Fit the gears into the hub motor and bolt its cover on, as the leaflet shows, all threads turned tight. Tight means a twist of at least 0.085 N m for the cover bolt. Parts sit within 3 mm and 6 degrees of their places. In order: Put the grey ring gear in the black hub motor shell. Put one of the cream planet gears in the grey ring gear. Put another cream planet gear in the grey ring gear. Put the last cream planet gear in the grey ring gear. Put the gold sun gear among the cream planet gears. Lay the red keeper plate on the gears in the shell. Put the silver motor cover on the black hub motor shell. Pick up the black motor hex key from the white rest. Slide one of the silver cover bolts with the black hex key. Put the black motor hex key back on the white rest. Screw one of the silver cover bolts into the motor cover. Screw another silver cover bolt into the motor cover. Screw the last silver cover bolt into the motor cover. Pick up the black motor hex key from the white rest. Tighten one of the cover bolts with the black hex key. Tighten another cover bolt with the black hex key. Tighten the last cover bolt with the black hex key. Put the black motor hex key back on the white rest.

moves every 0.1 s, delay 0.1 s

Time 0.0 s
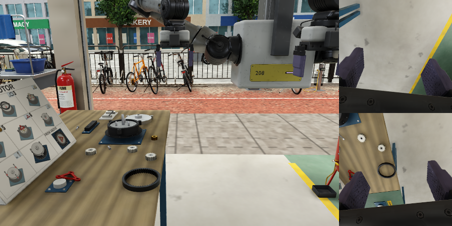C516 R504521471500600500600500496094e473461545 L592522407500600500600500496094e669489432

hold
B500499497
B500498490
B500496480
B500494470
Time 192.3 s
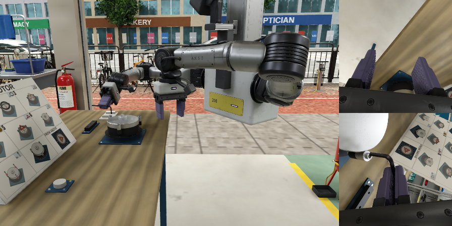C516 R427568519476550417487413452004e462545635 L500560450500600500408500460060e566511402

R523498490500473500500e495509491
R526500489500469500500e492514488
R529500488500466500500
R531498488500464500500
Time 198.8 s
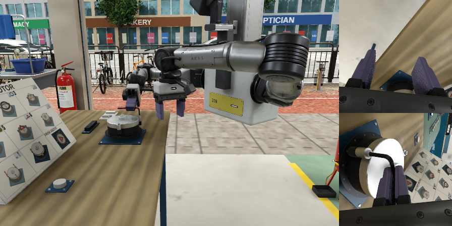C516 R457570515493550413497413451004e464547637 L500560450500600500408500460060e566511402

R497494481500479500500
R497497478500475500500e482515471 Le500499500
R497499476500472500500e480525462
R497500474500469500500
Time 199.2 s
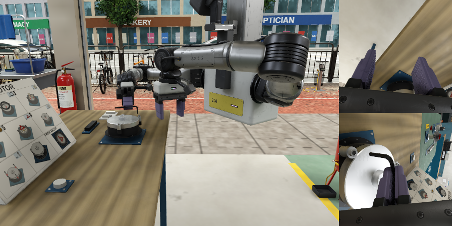C516 R456567508518550415511413451004e458548628 L500560450500600500409500460060e566511402

R497499472499465501500
R496498472499464500500
R495499473500464500500
R495500473500464501500
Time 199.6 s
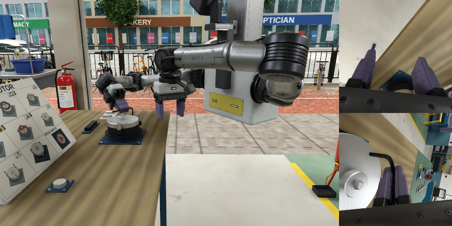C516 R454567498552550431531413461004e449557604 L500560450500600500408500460060e566511402

R494500474500464501500e494495423
R493500474500465501500e501490421
R493501477501469501500e507487426
R495505483501476501500e510487443
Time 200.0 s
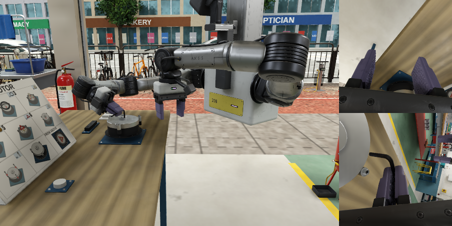C516 R451566485583549473547413487004e446556571 L500560450500600500408500460060e566511402

R496507491501485501500e508492462
R497505497501493501500e505496482
hold
hold
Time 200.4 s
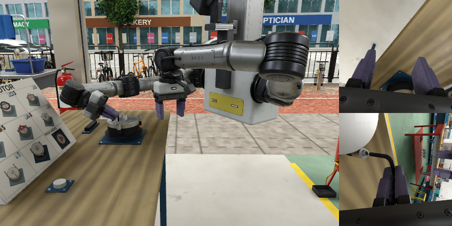C516 R450568480587549495549413498004e450553553 L500560450500600500408500460060e566511402

hold
hold
R498501500499513500500
R494501500499525500500
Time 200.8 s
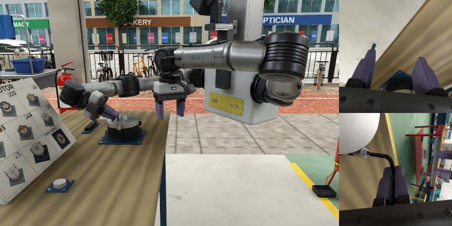C516 R450568479586550493550413497004e450553553 L500560450500600500408500460060e566511402

R491500503500529499500
R490500503500529499500e494505546
R491500502499529500500e495501545
R491500503499529500500
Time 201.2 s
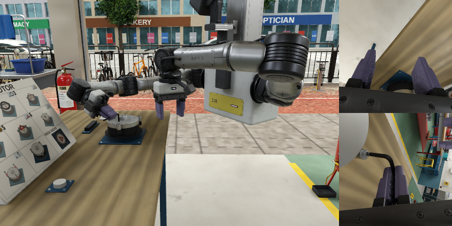C516 R446569480576549458544413477004e446556570 L500560450500600500408500460060e566511402

R492500505500529500500
R493500506500526500500
R496499504499516500500
hold
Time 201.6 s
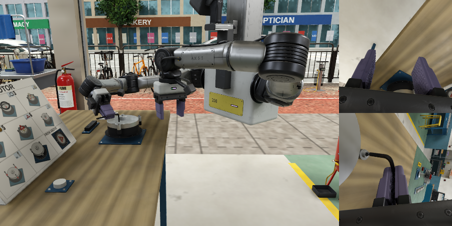C516 R443569482556550433533413463004e446556588 L500560450500600500408500460060e566511402

R499500499
hold
hold
hold
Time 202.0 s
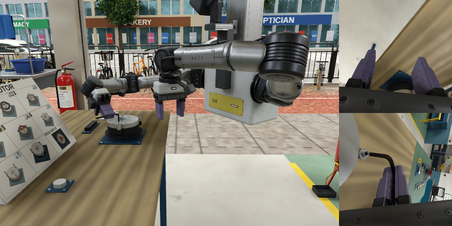C516 R443569482552549430531413462004e446556591 L500560450500600500409500460060e566511402

R500502501500501500500
R499504501
R499505501500501500500
R500504500
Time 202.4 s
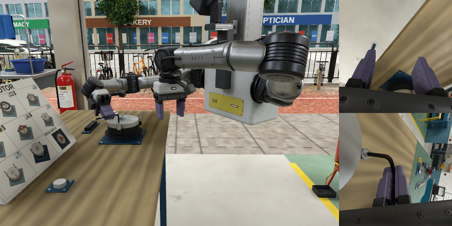C516 R442570482552549430531413462004e446556591 L500560450500600500408500460060e566511402

R500505500
R500505500500501500500
R499503501500506500500
R498502503500512500500
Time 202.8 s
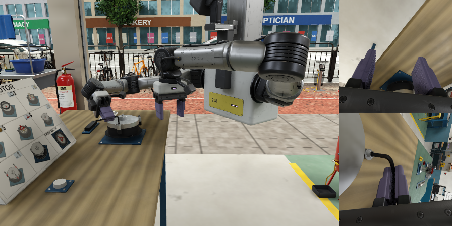C516 R442571482550549429530413462004e446557592 L500560450500600500408500460060e566511402

R497502504500515500500e502492519
R497502504501515500500
R497502505501514500500
R498502505501515501500
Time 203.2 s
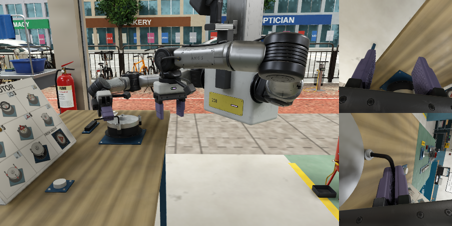C516 R441571484534549420520413456004e447555599 L500560450500600500408500460060e566511402

R498502505501515501500
R498502505500514500500
R499502503500509500500
hold
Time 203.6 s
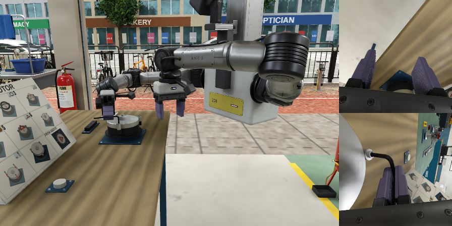C516 R440571486517548414511412453004e448551605 L500560450500600500408500460060e566511402

hold
R501501499501495500500
R501500497500491500500
R501496498500493500500
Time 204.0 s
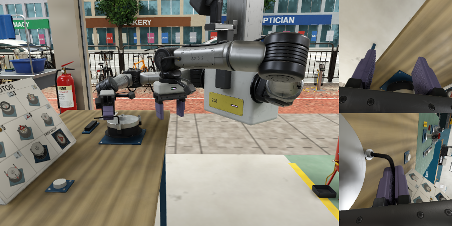C516 R440571485521549415513413453004e448551605 L500560450500600500409500460060e566511402

R501493499500495500500
R503495496500485500500
R505499492500472500500
R507499490500466500500e494510457
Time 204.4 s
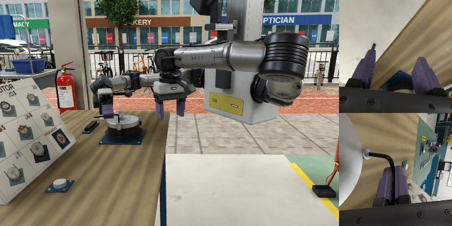C516 R441569484536549421522413456004e447553601 L500560451500600500408500460060e566511402

R508499491500465500500e495503452
R509499493500466500500e497500449
R511500495500466500500e500498448
R512500496500465501500e503496446
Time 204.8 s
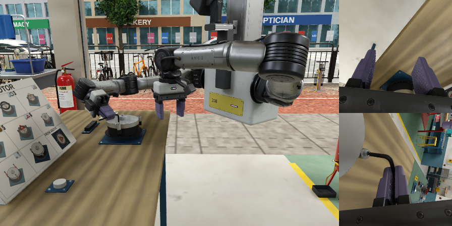C516 R445569481571548449541413473004e446556581 L500560450500600500408500460060e566511402

R511501497500468501500e505495449
R507502498500480500500e504495467
R502502500501493500500e502498488
R500504502
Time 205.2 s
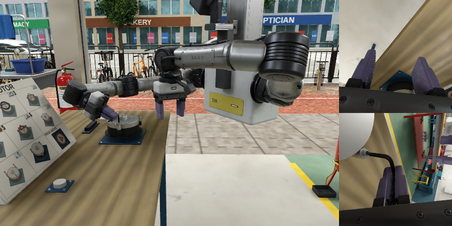C516 R448569479585548478547412491004e447555562 L500560450500600500408500460060e566511402

R500505501
R500505500500500500500
R500505500
R498503501500505500500
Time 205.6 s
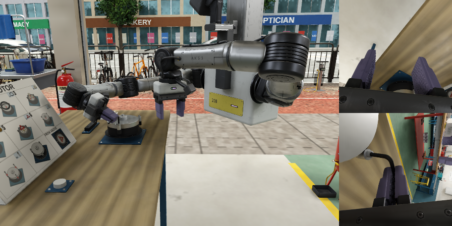C516 R448571480585549479548413490004e448555561 L500560450500600500408500460060e566511402

R496502501500511500500
R496502501500514501500
R496502501500514501500
R495502502500514501500
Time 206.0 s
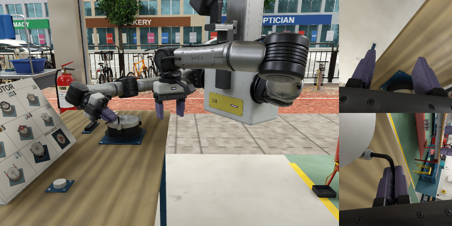C516 R447571480581548467546413484004e447557567 L500560450500600500408500460060e566511402

R495502502500515500500
R495502502500515500500
R496502502501515500500e499498524
R496502502501515501500
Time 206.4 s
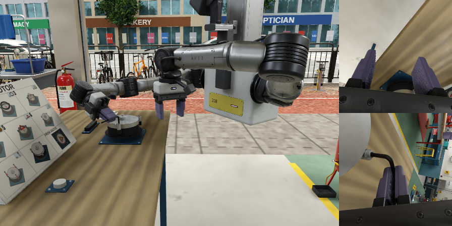C516 R445571480573548451541412475004e446558576 L500560450500600500408500460060e566511402

R496502503500514501500
R497502502500509500500
hold
R499502501501502500500
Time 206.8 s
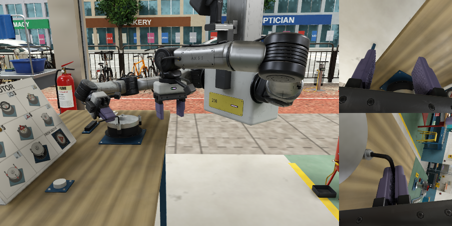C516 R444571481565548441538412470004e446557583 L500560450500600500409500460060e566511402

hold
R500502500
R501501500501497501500
R502500499501493501500
R502496499500494500500
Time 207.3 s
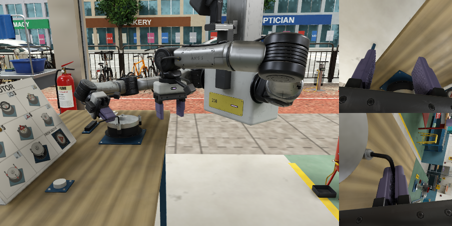C516 R444571481567549444539413470004e446557582 L500560450500600500408500460060e566511402

R501493502500497501500
R498491511503498504500
R495493524506497508500
R491499543510494514500
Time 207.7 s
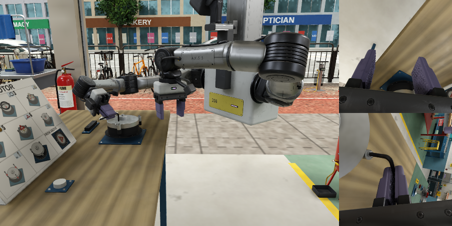C516 R444568484568553449544415470004e445555581 L500560450500600500408500460060e566511402

R488506559513491520500e501476536
R486508566514490523500
R485508567513490524500
R485508566512490525500
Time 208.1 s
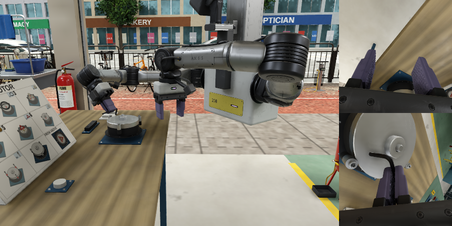C516 R440570505555576466567435464004e446547595 L500560450500600500408500460060e566511402

R485508566512490525500
R485507566511490525500e516488546
R484507565510490525500
R483506565509490526500
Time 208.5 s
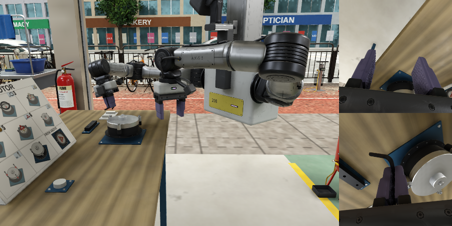C516 R433573534526596487590471468004e451542615 L500560450500600500408500460060e566511402

R484505565508490527500
R484505564506490527500
R484505563505490526500
R484511561504491526500
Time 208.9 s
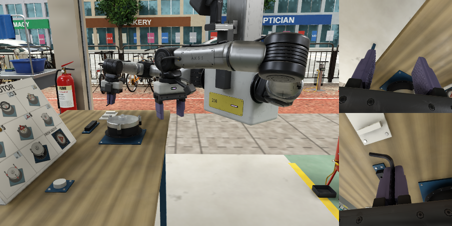C516 R425576565483599499597517483004e463542637 L500560450500600500408500460060e566511402

R486518555503492524500
R490527540502494517500
R494534525501496511500
R496533512500498506500
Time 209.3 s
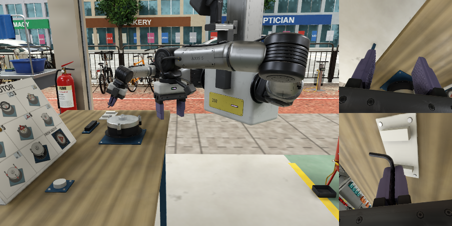C516 R420585586454589500589546494004e482545655 L500560450500600500408500460060e566511402

R498526504
R499514501500500501500
R500504500
hold
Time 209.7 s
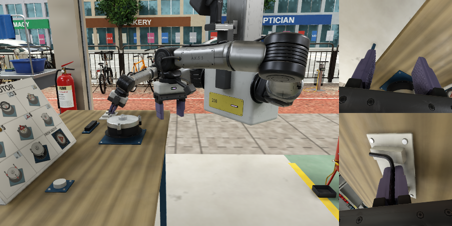C516 R419595588450587499587549495004e485546658 L500560450500600500409500460060e566511402

hold
R500500500
R499502500
R499505500
R499505500
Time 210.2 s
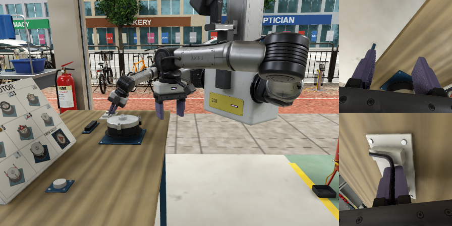C516 R419595588451587499587549495004e485546658 L500560450500600500408500460060e566511402

R500500500
hold
hold
hold
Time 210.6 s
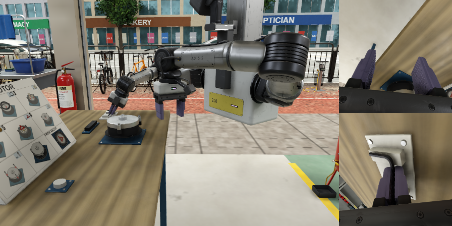C516 R419595588451587499587549495004e485546658 L500560450500600500408500460060e566511402

hold
hold
R500500500500500500512
hold
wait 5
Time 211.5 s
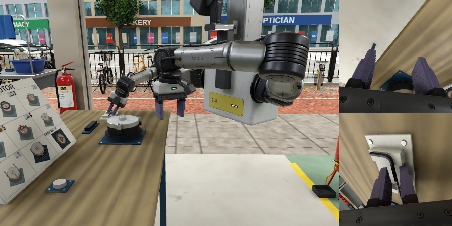C516 R419595588451587499587549495016e485546658 L500560450500600500408500460060e566511402

hold
R507488500
R514475500500500498540
R516463501500500490540
R515456501501500481540
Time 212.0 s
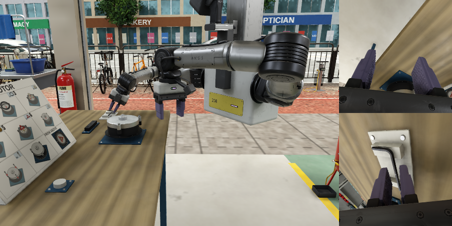C516 R421592588451587499587549495016e486545659 L500560450500600500408500460060e566511402

R514450500501500474540
R513450499500500471540
R511460499500500475540
R508473500501500483540
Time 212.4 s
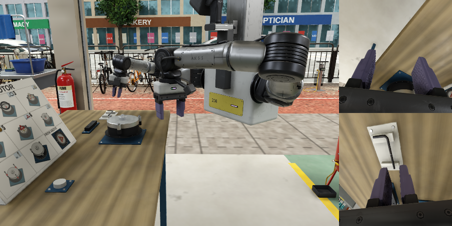C516 R428570589484599500599516495016e481543654 L500560450500600500409500460060e566511402

R504486500501500491540
R501496499500500497540
R500500500500500500540
R500500500500500500540
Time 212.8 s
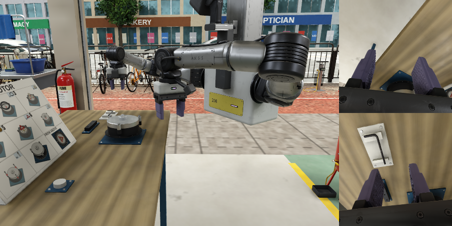C516 R430562588500600500600500496048e476542651 L500560450500600500408500460060e566511402

R500500500500500500537
hold
hold
hold
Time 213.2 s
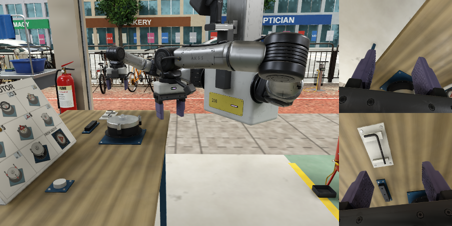C516 R430562588500600500600500496084e476542651 L500560450500600500408500460060e566511402

hold
hold
hold
hold
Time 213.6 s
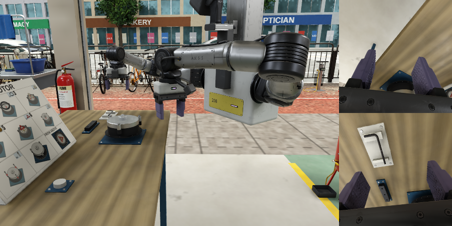C516 R430562588500600500600500496094e476542651 L500560450500600500408500460060e566511402

hold
hold
hold
hold
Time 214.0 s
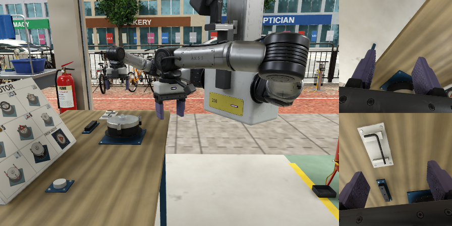C516 R430562588500600500600500496094e476542651 L500560450500600500408500460060e566511402

done
